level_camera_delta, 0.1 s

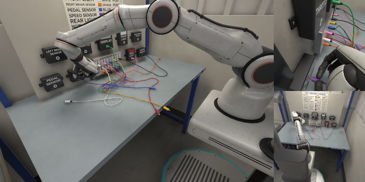R -347 358 748, -46 88 14, 65 22 73, 0, tips 24 50 156, 28 75 159, 9 64 89, -14 61 79, -31 60 72. Base. Camera 422, -1 52 86, 100 2 0

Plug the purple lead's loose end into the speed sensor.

R498499501500500500500t504520490i502481487m500500500r500500500l501500500 B500500500
